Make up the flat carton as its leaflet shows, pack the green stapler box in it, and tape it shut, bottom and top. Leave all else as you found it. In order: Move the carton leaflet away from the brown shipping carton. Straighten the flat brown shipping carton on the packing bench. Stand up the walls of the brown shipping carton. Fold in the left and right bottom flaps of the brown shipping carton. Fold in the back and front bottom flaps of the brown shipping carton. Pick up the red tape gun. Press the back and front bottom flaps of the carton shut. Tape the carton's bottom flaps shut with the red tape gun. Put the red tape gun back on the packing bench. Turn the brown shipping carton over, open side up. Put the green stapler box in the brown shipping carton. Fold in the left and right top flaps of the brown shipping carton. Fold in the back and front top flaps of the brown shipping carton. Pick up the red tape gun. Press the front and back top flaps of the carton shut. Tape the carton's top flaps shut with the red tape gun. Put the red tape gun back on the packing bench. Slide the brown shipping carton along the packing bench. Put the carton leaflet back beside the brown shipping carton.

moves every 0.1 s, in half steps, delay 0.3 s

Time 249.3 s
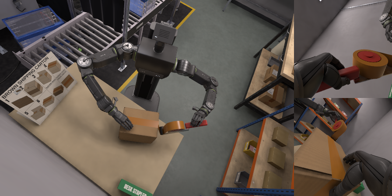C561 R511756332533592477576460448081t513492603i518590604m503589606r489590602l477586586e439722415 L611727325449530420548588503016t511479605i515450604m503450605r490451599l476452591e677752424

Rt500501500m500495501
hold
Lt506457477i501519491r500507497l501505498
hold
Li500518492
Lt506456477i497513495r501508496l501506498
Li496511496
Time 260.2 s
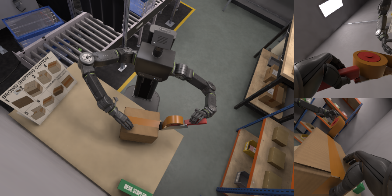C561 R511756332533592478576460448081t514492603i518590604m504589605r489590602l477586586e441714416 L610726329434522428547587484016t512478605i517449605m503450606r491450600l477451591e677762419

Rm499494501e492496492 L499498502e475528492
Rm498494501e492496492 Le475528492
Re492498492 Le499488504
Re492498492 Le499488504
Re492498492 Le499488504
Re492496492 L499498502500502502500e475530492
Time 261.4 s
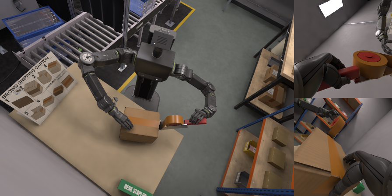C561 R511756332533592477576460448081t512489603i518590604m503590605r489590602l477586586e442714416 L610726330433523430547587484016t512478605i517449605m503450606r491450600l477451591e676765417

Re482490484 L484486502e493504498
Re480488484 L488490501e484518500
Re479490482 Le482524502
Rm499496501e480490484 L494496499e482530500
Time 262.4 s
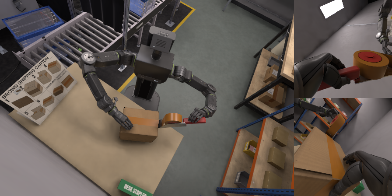C561 R511756332533592477576460448081t512489603i518590604m503588605r489590602l477586586e443715417 L608723330431523431546587483016t512478605i517450605m503450606r491450600l477451592e678764415

Re482490484 Le480530501
Re482490484 Le480530501
Re482490484 Le480530501
Re482492484 Le500482502
Rm501498501e482492484 Le500482502
Re482492484 Le480534503
Re482492484 L494496499e484526502
Rm500499500e482490484 L492492502e494496491
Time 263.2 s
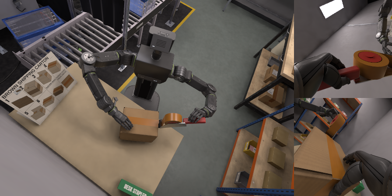C561 R511756332533592477576460448081t512489603i518590604m503589606r489590602l477586586e443715417 L607723330431523431547587483016t512478605i517450605m503450606r491450600l477451592e678763415

Re482490484 L488490501t507457476m501508496r500507497e480526503
Re482492484 L486486501
Re482492484 L486488501
Re482490484 L485488499
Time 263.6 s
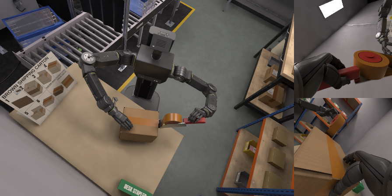C561 R511756332533592477576460448081t512489603i518590604m503589605r489590602l477586586e443715417 L607723330432523431547587483016t512479605i517450605m503450606r490450600l477450592e678762415

Re482492484 Li499516493m500508496l502507498
Rm501499501e482494486 Lt508456476
Re482492484 L494496499
Re482492484
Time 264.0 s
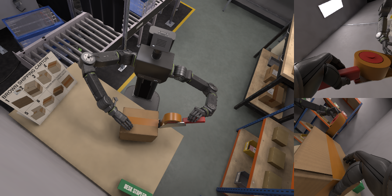C561 R511756332532592477576460448081t512489603i518590604m503590605r489590602l477586586e443714417 L605721330432524431548586484016t511479605i517451605m504450605r490450600l477450592e679760415

Re482492484 Lm500507497l501507497
Re482492484
Re482492484
Rm500498500e482492484
Re482492484
Re482492484 Le497494503
Re482492484 Le497494503
Re482492484 L494496499
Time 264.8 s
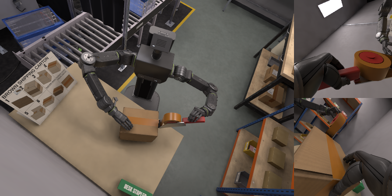C561 R511756332532592477576460448081t512489603i518590604m504590605r489590602l477586586e443715417 L605721330432525431548586484016t511479605i514451604m503450605r490450600l476450591e679760415

Re482492484 L492494500
Rt501501500e482492484 L490492500
Re482492486 L488490501
Rm500498501e482492486 L487490499
Re482492486 L487490499l501506498
Rt501502501m500497501e482492484 L489492498
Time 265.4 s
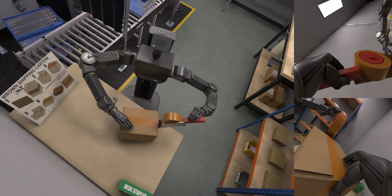C561 R511756332532592477576461448081t512488602i518590604m503590605r489590602l477586586e443715417 L605721331432525431548586484016t511479605i514451604m503450605r490450600l476450591e679759414

Re482492484 Lt510455476
Rt501501500e482492484 Lt510455475i503515494
Rt500499499e482492484 Ll500507498
Rt500498499e482492484 Li502514494m501506497
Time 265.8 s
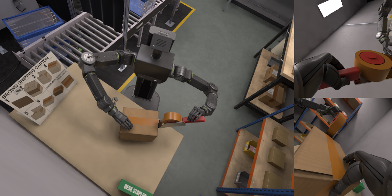C561 R511756332532592477576460448081t513489603i518590604m503590605r489590602l477586586e443715417 L604720331433525431548586484016t510480605i514451604m503450605r490450600l476449591e679758414

Rt500498499e482492484 Li499511495
Re482492484 Li498510496r500507497
Re482492484
Re482492484 Lt510455475
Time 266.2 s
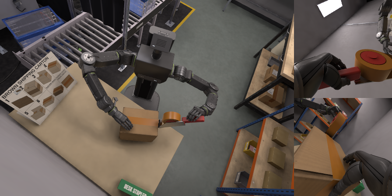C561 R511756332532592477576460448081t512486601i518590604m503590605r489590602l477586586e443715417 L604720331433525430548586484016t511480605i519452604m503451605r490450600l477449591e679758414

Rt501501500e482492484 Li498511495e497494503
Re482492484 Le497494503
Re482492484 L493496498i499512495
Re482490484 L491496498
Rt501501501e482490484 L489494498l500508498
Re482490484 L484490500
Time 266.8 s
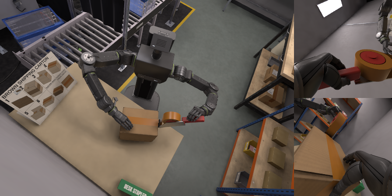C561 R511756332532592477576460448081t512484600i518590604m503590605r489590602l477586586e442715417 L604720331433525430549586484016t511480605i518452604m503451605r490450600l476449591e679758414

L479488499t511454475
Re482492484 L481490498i499511496l501508498
Re484490483 L483492498i499510496
Re482484484
Re479486482 Lt512454474
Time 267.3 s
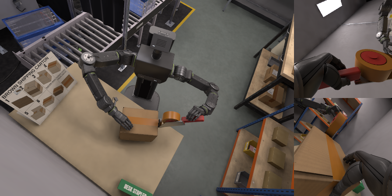C561 R511756332533592477576460448081t512485600i518590604m503590605r489590602l477586586e443716417 L602719331433526430549586484016t511481605i518452604m503451605r490450600l476449592e680757413

Re479488482
Rt502501500e479488482
Re479488482 Lm500505498
Re479488482
Re479488482
Rm500498501e479488482
Re479490482 Li499509496
Re479490482 Lt512453474
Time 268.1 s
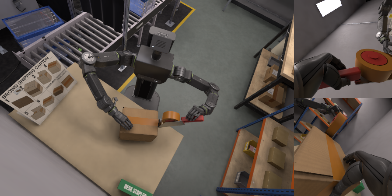C561 R511756332533592477576460448081t512483599i518590604m503590605r489590602l477586586e443715417 L602718331433526430550585484016t511481605i518453604m503451605r490450600l477449592e680757413

Re479490482
Re479488482
Re479488482 Le493504496
Re479488482 Lt513453474e493504496
Re479488482 L489496498
Re479488482 L487500499
L487504499
Re479488482 L487512499r501508497l499508498
Re479486480 L487520499
Re478480478 L489522498t513453473
L489524498m500504498
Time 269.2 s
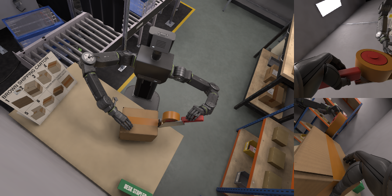C561 R511756332533592477576460448081t512483599i518590604m503590605r489590602l477586586e443716417 L602719331434526430550585484016t511481605i518453604m503451605r490450600l477449592e680758413

Re474484479 L489524498
Rt503502501e474482477 L489522496l500507498
Re472478476 L491514496m500504499
Re470478476 L491510496
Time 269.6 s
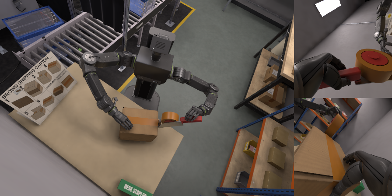C561 R511756332533592477576460448081t512483599i518590604m503590605r489590602l477586586e444716418 L601723331434527430550585485017t511481605i518453604m503451605r490450600l477449592e680761413

Re469480474 Ll499509498
Re469480474
Re469482474 Lt514452473
Rm500499500e469482474 Ll499507498
